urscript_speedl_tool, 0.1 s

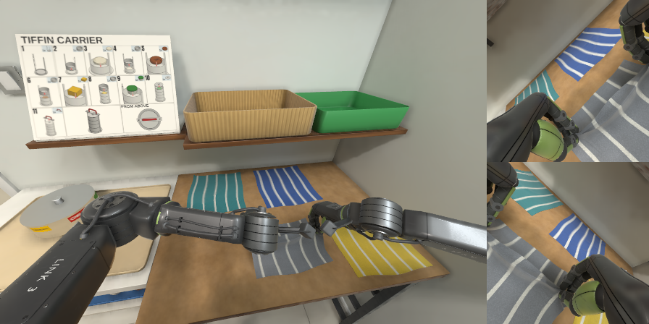R 238 477 309, 0 100 1, -27 0 96, 0, tips 18 44 123, 23 56 124, 6 48 126, -10 43 56, -22 42 51. L 45 477 285, -1 100 1, 0 1 -100, 0, tips 17 -33 123, 24 -46 124, 6 -43 123, -10 -43 56, -22 -41 51. Base. Head -9 34. Camera 1326, 0 57 82, 100 0 0

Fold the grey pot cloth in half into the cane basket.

speedl(in_tool([0.015, 0.009, -0.065, 0.00, 0.00, 0.00]), a=5) # right
rq_move(255) # right
set_thumb([0.000, 0.000, 0.000]) # right
set_index([0.000, 0.000, 0.000]) # right
set_middle([0.000, 0.000, 0.000]) # right
set_ring([0.000, 0.000, 0.000]) # right
set_little([0.000, 0.000, 0.000]) # right
speedl(in_tool([-0.014, -0.004, -0.065, 0.00, 0.00, 0.00]), a=5) # left
rq_move(255) # left
set_thumb([0.000, 0.000, 0.000]) # left
set_index([0.000, 0.000, 0.000]) # left
set_middle([0.000, 0.000, 0.000]) # left
set_ring([0.000, 0.000, 0.000]) # left
set_little([0.000, 0.000, 0.000]) # left
set_base([0.000, 0.000, 0.00])
set_head([0.00, 0.00])
